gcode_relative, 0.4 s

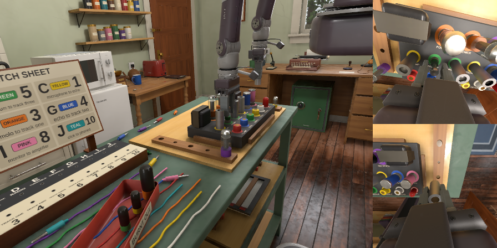R 406 -310 172, 0 1 -100, 20 -98 -1, 28. L 401 24 100, 1 0 -100, 0 -100 0, 34. Base. Camera 48 767 372, 55 -75 -36, -82 -57 -6

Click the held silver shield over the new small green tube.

T1 G91 G1 X0.0 Y0.0 Z0.0 A0.0 B0.0 C0.0 S0.0
T2 G91 G1 X0.2 Y-0.4 Z27.1
